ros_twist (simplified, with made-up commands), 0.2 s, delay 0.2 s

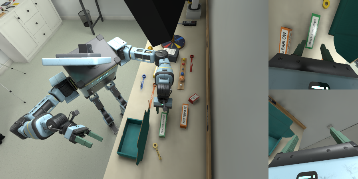R 613 -258 420, 88 43 -19, 35 -33 88, 110. L 620 161 148, 13 -16 -98, -78 -63 0, 53. Base. Camera 950 -184 1082, -53 28 -80, 63 76 -14

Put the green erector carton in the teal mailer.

right_twist: {linear: {x: 0.000, y: 0.000, z: 0.000}, angular: {x: 0.00, y: 0.00, z: 0.00}}
right_gripper: {position: 0.110}
left_twist: {linear: {x: 0.047, y: -0.037, z: -0.152}, angular: {x: 0.00, y: 0.01, z: -0.02}}
left_gripper: {position: 0.070}
cmd_vel: {linear: {x: 0.000, y: 0.000}, angular: {z: 0.00}}
